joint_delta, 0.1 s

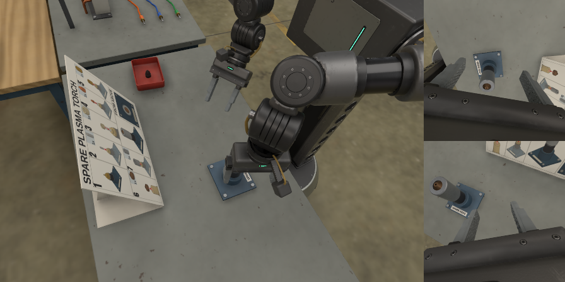R joints 105 13 -100 120 -69 -29 -13, 529 -8 1035, 55 30 -78, 48 -88 0, 58. L joints 125 19 -133 81 -65 37 -150, 605 255 1081, 0 0 -100, 89 -46 0, 100. Torso joints 739. Camera 849 409 1629, -33 -43 -84, -86 50 8

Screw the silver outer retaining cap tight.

done
